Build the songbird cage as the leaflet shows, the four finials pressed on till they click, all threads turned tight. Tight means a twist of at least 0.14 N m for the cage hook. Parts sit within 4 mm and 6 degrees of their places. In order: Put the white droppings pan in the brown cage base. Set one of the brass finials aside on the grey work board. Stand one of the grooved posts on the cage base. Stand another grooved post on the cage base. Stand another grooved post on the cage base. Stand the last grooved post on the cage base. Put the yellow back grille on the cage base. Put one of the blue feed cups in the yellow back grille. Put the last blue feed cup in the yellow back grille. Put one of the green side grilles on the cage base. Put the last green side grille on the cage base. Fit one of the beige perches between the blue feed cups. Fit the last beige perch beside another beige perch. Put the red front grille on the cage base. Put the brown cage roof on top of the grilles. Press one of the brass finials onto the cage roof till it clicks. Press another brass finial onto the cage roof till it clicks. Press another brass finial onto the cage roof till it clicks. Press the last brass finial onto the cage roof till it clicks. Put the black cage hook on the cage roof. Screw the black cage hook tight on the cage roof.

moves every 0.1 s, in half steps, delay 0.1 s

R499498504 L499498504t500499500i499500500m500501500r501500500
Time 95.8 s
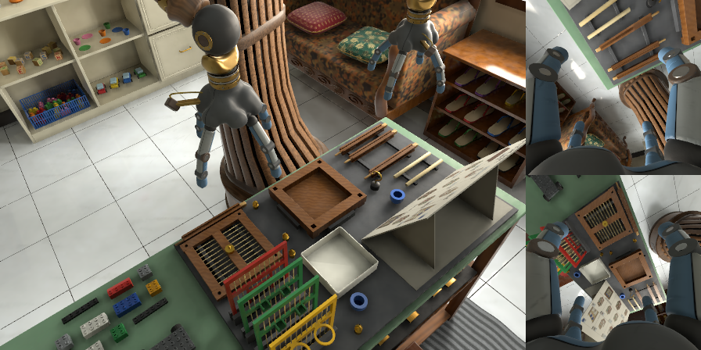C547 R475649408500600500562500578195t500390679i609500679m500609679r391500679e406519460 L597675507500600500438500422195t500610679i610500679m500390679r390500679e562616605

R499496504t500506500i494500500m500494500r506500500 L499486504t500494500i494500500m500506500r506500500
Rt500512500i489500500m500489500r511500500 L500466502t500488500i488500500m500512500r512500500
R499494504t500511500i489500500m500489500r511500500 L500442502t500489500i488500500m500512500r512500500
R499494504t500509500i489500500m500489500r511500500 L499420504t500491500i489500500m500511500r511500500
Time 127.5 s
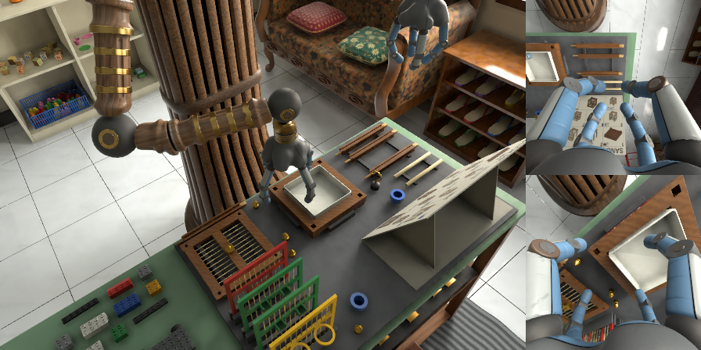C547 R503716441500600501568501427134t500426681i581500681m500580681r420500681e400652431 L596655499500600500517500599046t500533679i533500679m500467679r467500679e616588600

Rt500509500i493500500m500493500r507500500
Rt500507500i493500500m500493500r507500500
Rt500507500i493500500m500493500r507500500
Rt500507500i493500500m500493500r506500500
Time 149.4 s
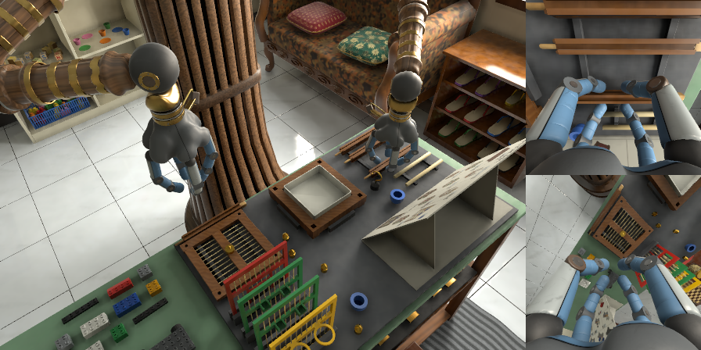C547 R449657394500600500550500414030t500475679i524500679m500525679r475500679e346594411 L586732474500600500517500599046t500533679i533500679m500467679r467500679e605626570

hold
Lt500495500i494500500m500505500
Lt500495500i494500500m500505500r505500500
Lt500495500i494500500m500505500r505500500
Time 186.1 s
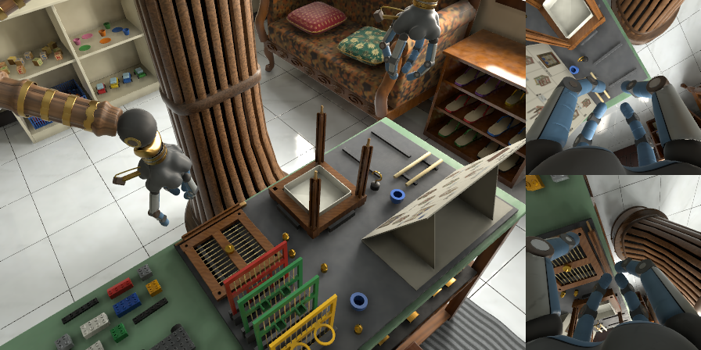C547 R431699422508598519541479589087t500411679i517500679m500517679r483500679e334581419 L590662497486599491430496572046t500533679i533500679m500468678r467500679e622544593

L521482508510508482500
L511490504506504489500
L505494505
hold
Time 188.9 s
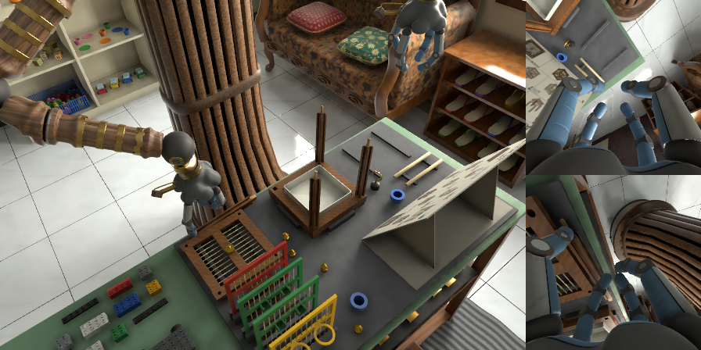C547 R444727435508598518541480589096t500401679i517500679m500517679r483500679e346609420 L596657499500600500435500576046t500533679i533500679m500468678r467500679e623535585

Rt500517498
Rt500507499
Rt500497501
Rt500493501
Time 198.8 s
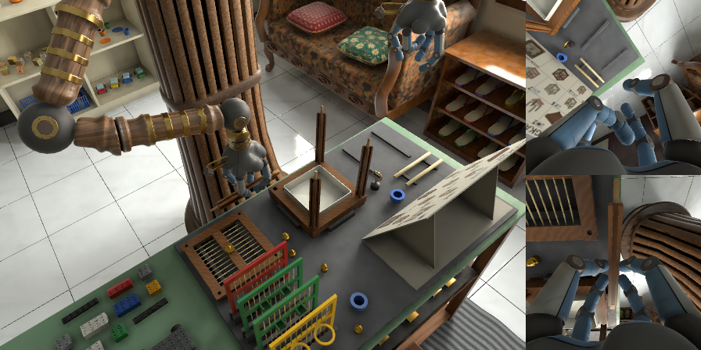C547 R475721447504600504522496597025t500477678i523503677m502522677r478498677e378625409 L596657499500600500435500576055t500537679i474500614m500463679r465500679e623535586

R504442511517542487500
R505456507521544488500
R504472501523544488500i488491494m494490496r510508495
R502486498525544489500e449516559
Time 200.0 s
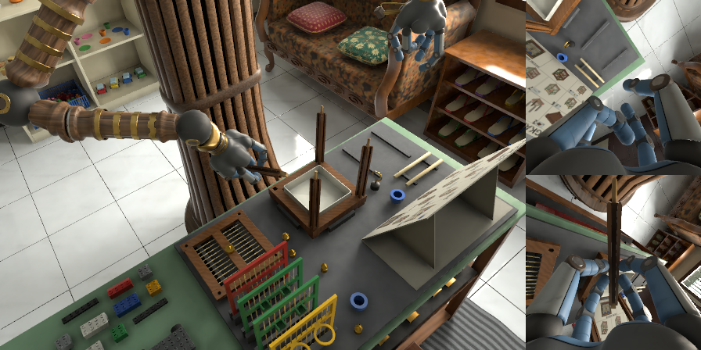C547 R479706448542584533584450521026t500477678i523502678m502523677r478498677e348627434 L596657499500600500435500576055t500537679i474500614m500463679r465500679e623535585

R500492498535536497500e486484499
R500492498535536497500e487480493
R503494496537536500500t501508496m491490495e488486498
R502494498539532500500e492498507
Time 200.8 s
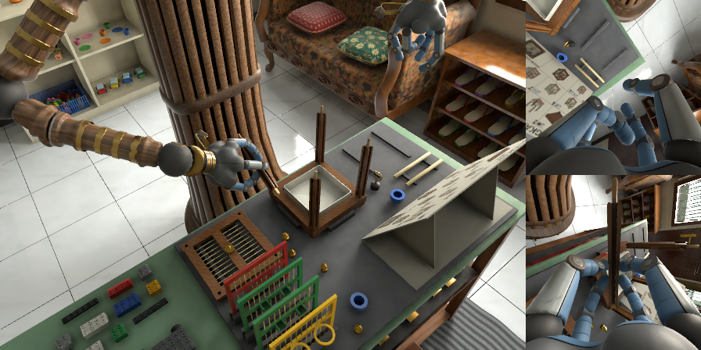C547 R482703447564560548576461448026t500477678i523502678m502523677r478499677e343622435 L596657499500600500435500576055t500537679i474500614m500463679r465500679e623535585

R502494498544524505500t501508496m490490495
R504494499544524505500e506522520
R504494499544522505500e509506498
R504494499546520505500e511506494
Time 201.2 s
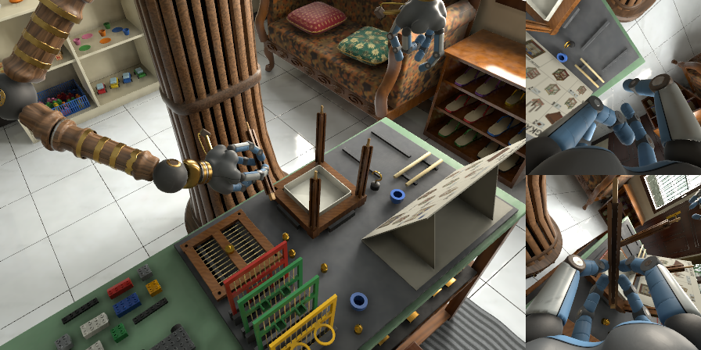C547 R483701446571545554565486425026t500477678i523502678m502523677r478498677e343627441 L596657499500600500435500576055t500537679i474500614m500463679r465500679e623535585

R502496498547518508500
R504496499547516508500
R504494499547512508500
R504494499549510508500
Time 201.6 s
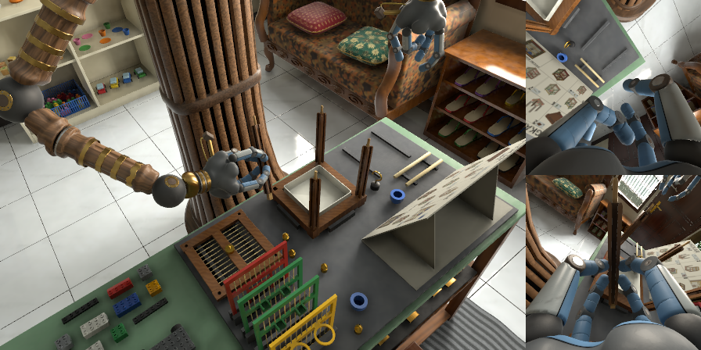C547 R485699446577529557554519418026t500477678i523502678m502523677r478498677e346630442 L596657498500600500435500576055t500537679i474500614m500463679r465500679e623535585

R504494499549510508500
R508494500549510508500e522522501
R512498502545508507500e525522499
R516504503542506507500e529528508
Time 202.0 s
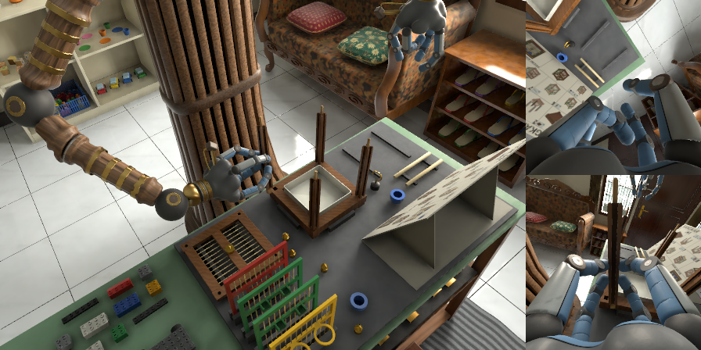C547 R487698445580512559546553428026t500477678i523502678m502523677r478498677e350635443 L596657499500600500435500576055t500537679i474500614m500463679r465500679e623535585

R518506504534506505500e529532516
R517508506524504503500e526528514
R513508505514502503500
R507508504506500501500t501508496
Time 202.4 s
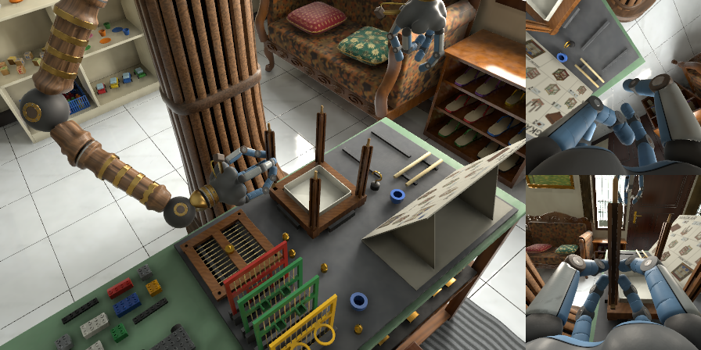C547 R491699446581501558541570441026t500477678i523502678m502523677r478498677e356641445 L596657499500600500435500576055t500537679i474500614m500463679r465500679e623535585

Rt501508496
R498502500t501508496
Rt501508496
Rt501508496
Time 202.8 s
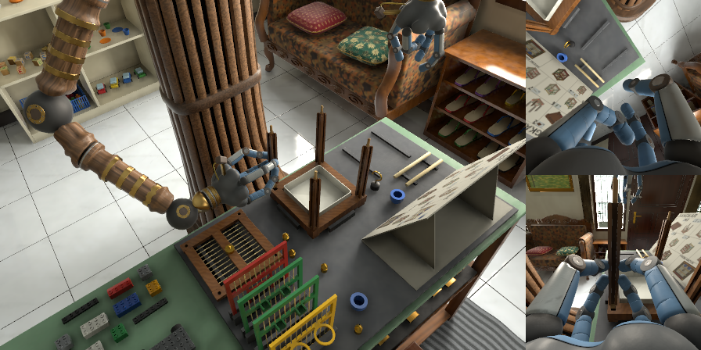C547 R491700446581500558541570442026t500477678i523502678m502523677r478498677e358642445 L596657499500600500435500576055t500537679i474500614m500463679r465500679e623535585

Rt501508496i488490494
R500500502t501508496
R500502502500500498500t501508495
R499504504t501508495
R499504504498500498500t501508496
R498504502t501508496m491489494
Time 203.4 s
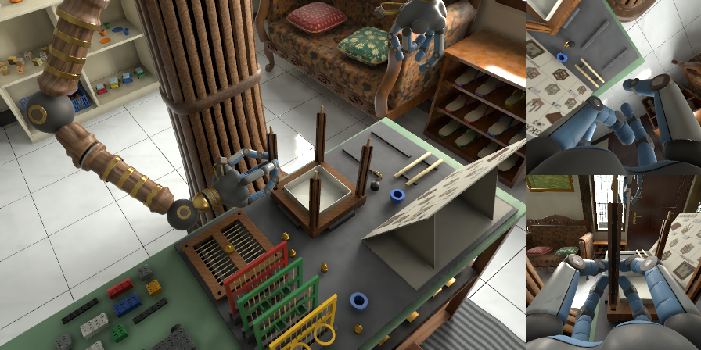C547 R492701446581499558542570442026t500477677i523502678m502523677r478498677e358643446 L596657499500600500435500576055t500537679i474500614m500463679r465500679e623535585

Rt501508496
Rt501508496
Rt501508496
Rt501508496
R500500502t502508496
R500502502t502508496
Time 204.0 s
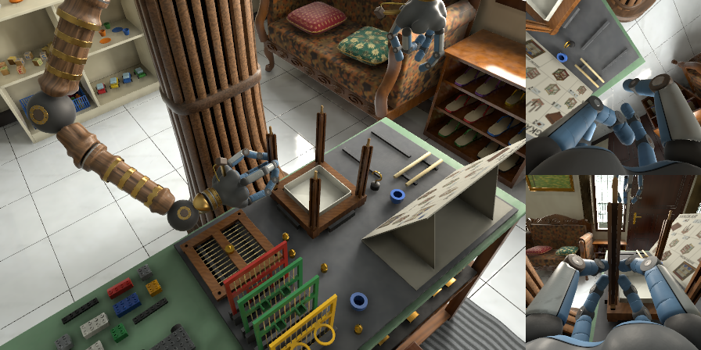C547 R491701446581499558542570442026t500477677i523502678m502523677r478498677e359643446 L596657499500600500435500576055t500537679i474500614m500463679r465500679e623535585

R498506502t502508496
R498512500t502508496
R498516500t502508496
R498518502t502508496
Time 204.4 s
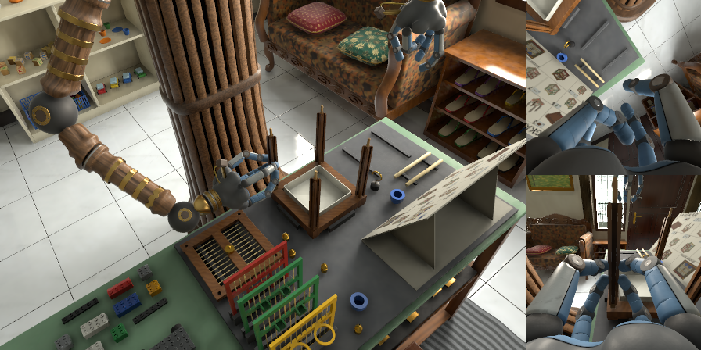C547 R492704446581499558542570442026t500477677i523502678m502523677r478498677e360644446 L596657499500600500435500576055t500537679i474500614m500463679r465500679e623535585

R500518502t502508496
R500514502t502508496
R498508500t502508496
Rt502508496
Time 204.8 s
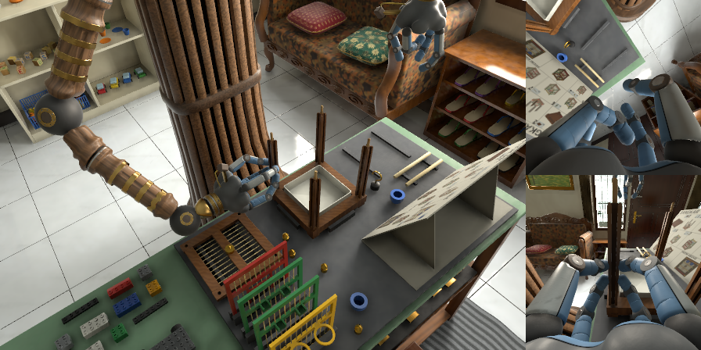C547 R492707446581499558542570442026t500477677i523502678m502522677r478498677e362646447 L596657499500600500435500576055t500537679i474500614m500463679r465500679e623535585

Rt502508496
Rt502508496
Rt502508496
Rt501504498i494496497m496495497r505504497
Rt500501500i499500500m500499500r501500500
Rt500499500i501500500m500501500r499500500
Rt500498500i502499500m499502500r498501500
Rm499503500r497501500
Rt500497500i502499500m499503500r497501500
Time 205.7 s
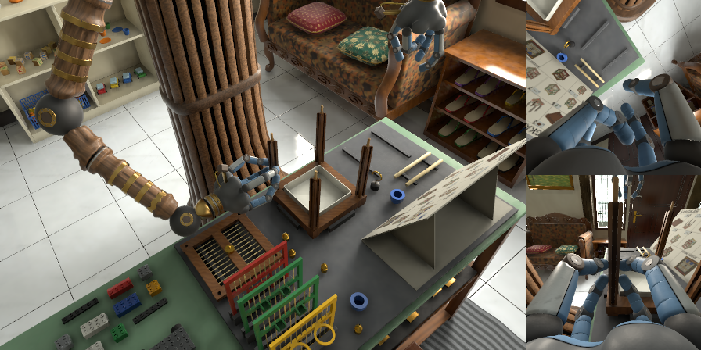C547 R492708446581499558542570442030t500474678i525502678m503524677r476497678e362646447 L596657499500600500435500576055t500537679i474500614m500463679r465500679e623535585

Rt500493500i507499500m498507501r492502501
Rt500493500i508498500
Rt500496501i506499501m498505501
Ri502499501m499503501
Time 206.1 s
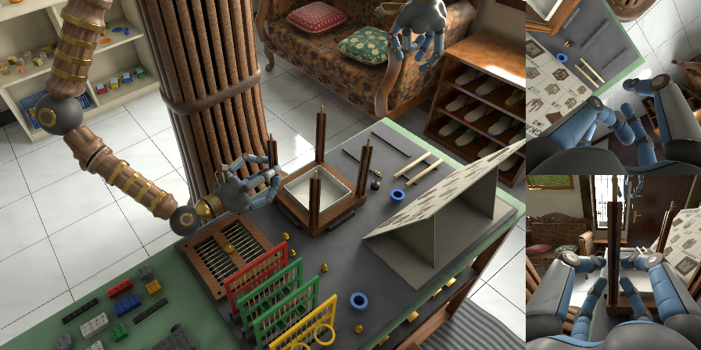C547 R492708446581499558542570442043t500468678i532501678m501531678r469499678e362646447 L596657499500600500435500576055t500537679i474500614m500463679r465500679e623535585

Rr499501500
R496500499
R489500496
R482498490
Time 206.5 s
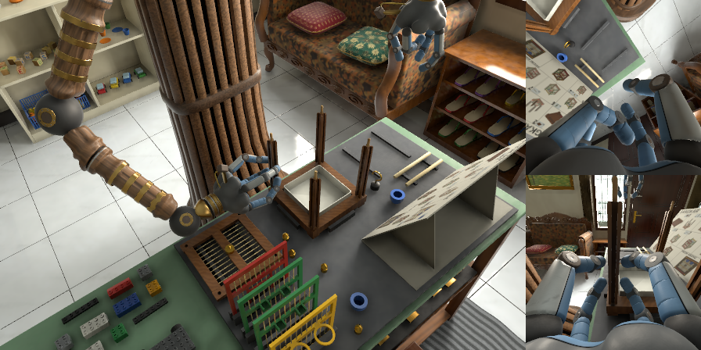C547 R491708445581499558542570442045t500467679i533500679m500532679r468500679e362646447 L596657499500600500435500576055t500537679i474500614m500463679r465500679e623535585

R477498485
R473500482
R475500485
R482500490
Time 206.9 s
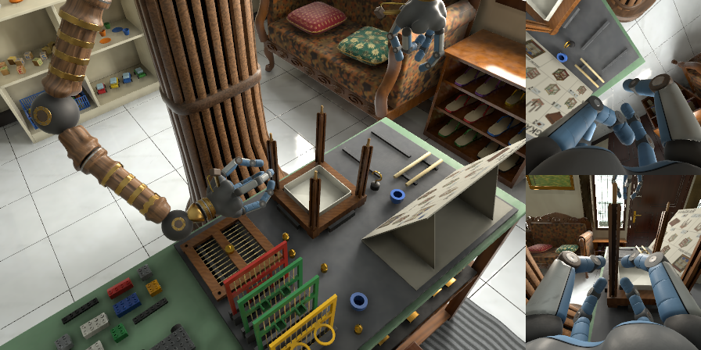C547 R486708441581499558542570442045t500467679i533500679m500532679r468500679e360644447 L596657499500600500435500576055t500537679i474500614m500463679r465500679e623535585

R491500496
hold
R498498502
hold
hold
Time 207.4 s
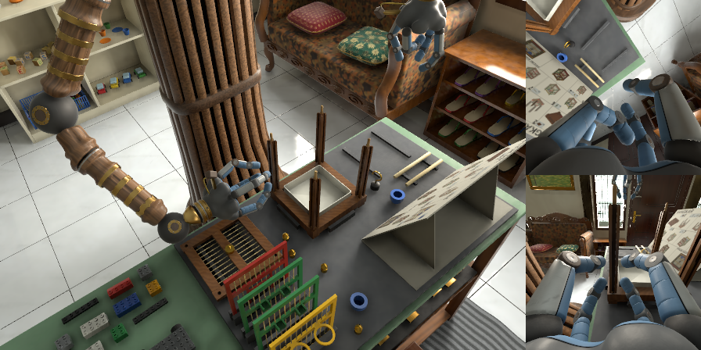C547 R484708441581499558542570442045t500467679i533500679m500532679r468500679e359644447 L596657499500600500435500576055t500537679i474500614m500463679r465500679e623535585

hold
R501496494496500499500t500505500i495500500m500496500r504500500
R503490484492498500500t500503499i495500498m500495498r504500499e498488479
R505482468483496503500t500502500i498500500m500498500r501500500e493476464
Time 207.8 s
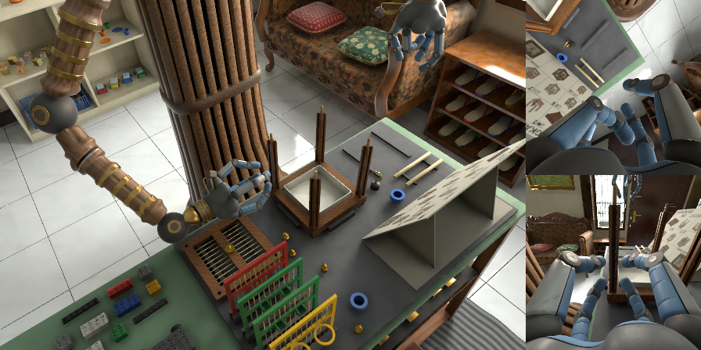C547 R485707440581500558542569441044t500468679i532500679m500532679r468500679e359644446 L596657499500600500435500576055t500537679i474500614m500463679r465500679e623535585

R506474452473496504500t500501499i498500499m500498499r501500499e489466455
R509464437464494507500t500505498i493500497m500494497r506500497
R512456425458492508500t500501500i500499500m500499500r499500500
R513452419454492507500t500503499i496500499m500496499r504500499
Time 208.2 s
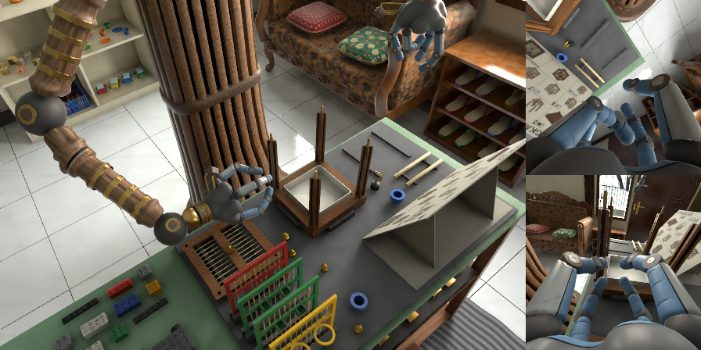C547 R486702430579514560543558430036t500472678i527500678m500528678r472500677e357636436 L596657499500600500435500576055t500537679i474500614m500463679r465500679e623535585

R513452417451492508500t500505498i493500497m500492497r508500497e495430425
R513454417453490509500t500499501i502500502m500502502r498500502e502424421
R515454417453488509500t500498501i502500501m500502501r498500501e512424421
R519456418455486509500t500496502i506500503m500506503r495500503e523422421
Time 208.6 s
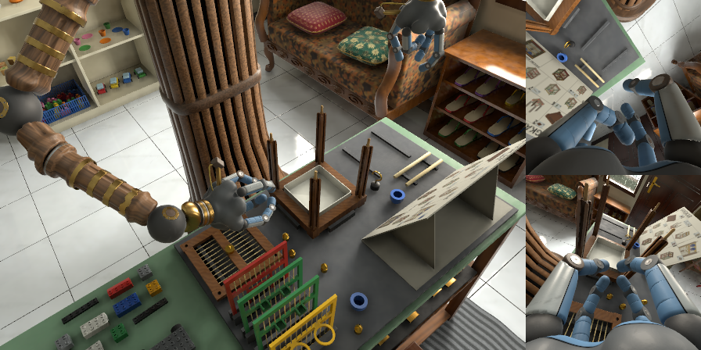C547 R489693411572541556546533417026t500476677i522500676m500522676r477500676e356621420 L596657499500600500435500576055t500537679i474500614m500463679r465500679e623535585

R519456420457482509500e533418421
R519458420459480512500e543418423
R519460420459478512500e550414425
R521460421459476512500
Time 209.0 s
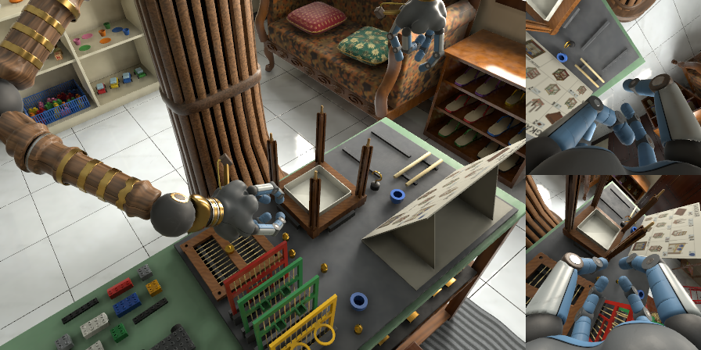C547 R493685392561563548556509417035t500472678i527500679m500527679r472500679e363603402 L596657498500600500435500576055t500537679i474500614m500463679r465500679e623535585

R521460421458476514500
R521464421460474516500
R521466419462474517500e578426449
R521470417466472517500e585428454
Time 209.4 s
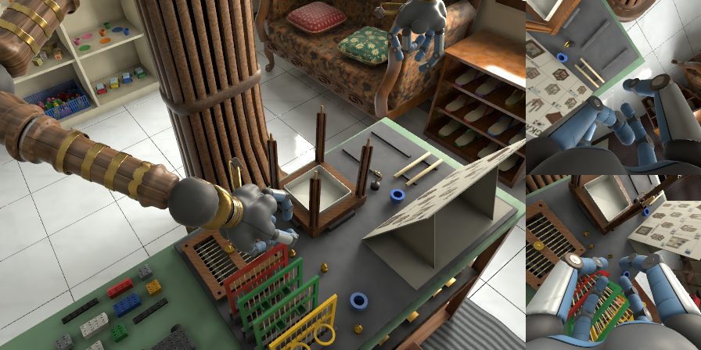C547 R497677373545582536571491430036t500472678i528500679m500528679r472500679e375585389 L596657498500600500435500576055t500537679i474500614m500463679r465500679e623535586

R520472414468470518500e592436460
R522476413469468520500e599446467
R523480411469468522500e606454473
R520482412471468523500e606462479
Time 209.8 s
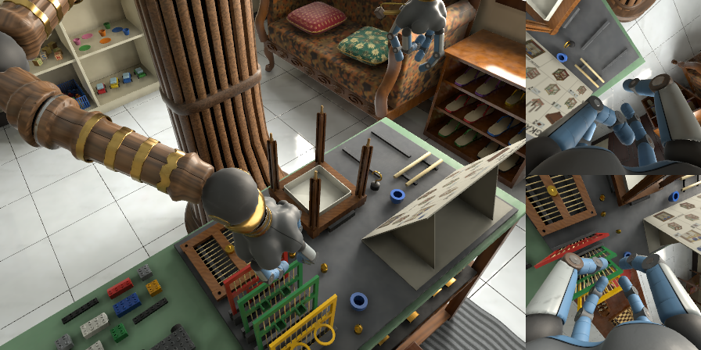C547 R502672353526594522587488452036t500472679i528500679m500528679r472500679e394570380 L596657499500600500435500576055t500537679i474500614m500463679r465500679e623535586

R519482416473468523500e601468488
R515484430476472519500e589478492
R511490445480478516500e572482499
R504494462485486511500e549496500
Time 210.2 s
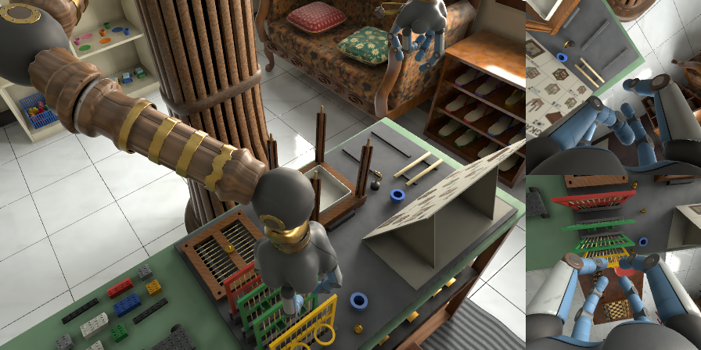C547 R506668334507600507597495476036t500472679i528500679m500528679r472500679e414563377 L596657499500600500435500576055t500537679i474500614m500463679r465500679e623535586

R501496478491492506500e533498501
Re516502501
R496500499
hold
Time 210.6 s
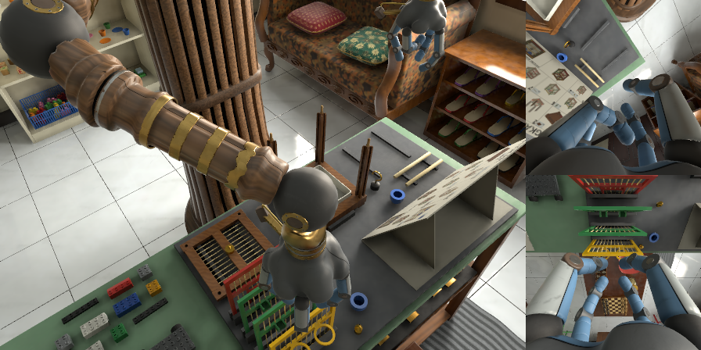C547 R507667328501600500599499484036t500472679i528500679m500528679r472500679e421561377 L596657499500600500435500576055t500537679i474500614m500463679r465500679e623535586

hold
R498506502
R498516502
R497530504
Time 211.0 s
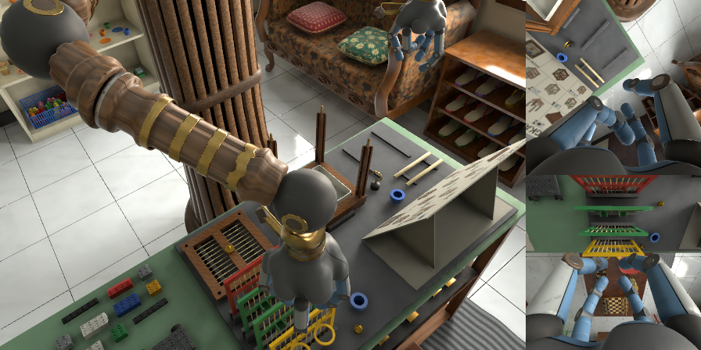C547 R507669328501600500599499484036t500472679i528500679m500528679r472500679e421561377 L596657499500600500435500576055t500537679i474500614m500463679r465500679e623535586

R497544504
R498556502
R498562502e523542505
R498556502e528534504
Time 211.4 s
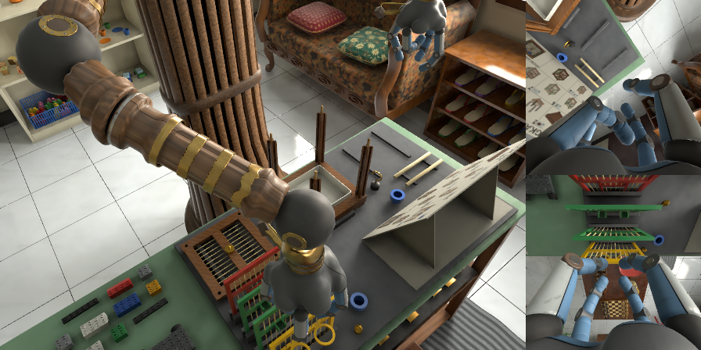C547 R507680328500600500599500484036t500472679i528500679m500528679r472500679e422568377 L596657499500600500435500576055t500537679i474500614m500463679r465500679e623535586

R498546502
R498530502
R497520504
R496510501
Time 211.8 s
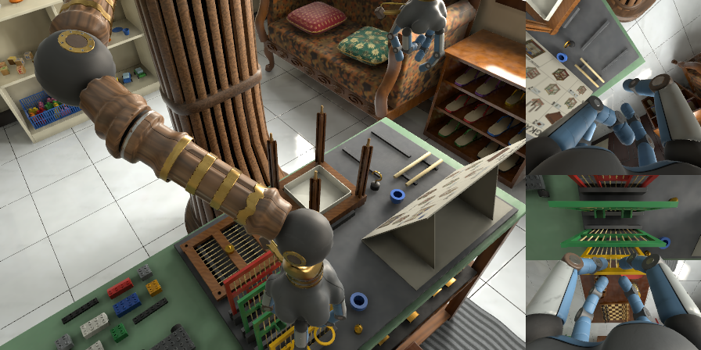C547 R507689328501600500599499483036t500472679i528500679m500528679r472500679e425574378 L596657499500600500435500576055t500537679i474500614m500463679r465500679e623535586

R498504502
hold
hold
hold
hold
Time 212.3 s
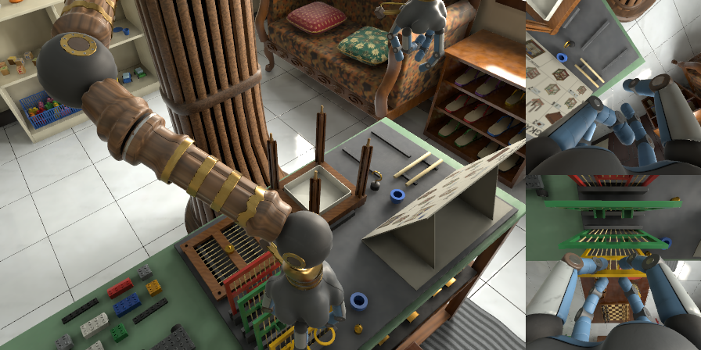C547 R507690328501600500599499483036t500472679i528500679m500528679r472500679e425575378 L596657499500600500435500576055t500537679i474500614m500463679r465500679e623535586

hold
R496496501
hold
R498498502
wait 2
Rt500502500i497500500m500497500r503500500
Rt500504500i495500500m500495500r505500500
Rt500504500m500495500
